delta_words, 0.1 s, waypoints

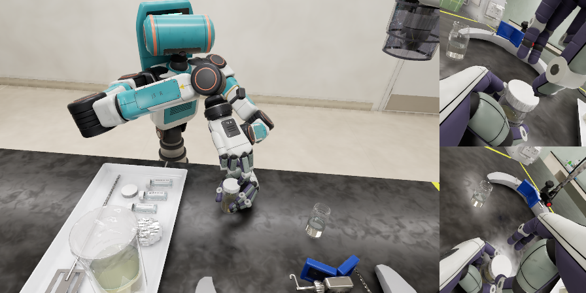R 57 432 501, 0 100 0, 54 0 -84, 51, tips 15 15 122, 24 81 123, 6 80 123, -8 32 78, -18 32 70. L 46 521 480, -59 42 -69, -76 0 65, 28, tips 15 -20 122, 24 -64 123, 7 -62 123, -9 -32 78, -18 -32 70. Camera 557, 3 58 81, 100 -4 0

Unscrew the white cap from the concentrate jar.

R right 0 tipaway 0 open 1t500500500i500500500m500499500r500500500l500500500 L away 1 close 26t502474492i498512497m499512494r500501497l501500499
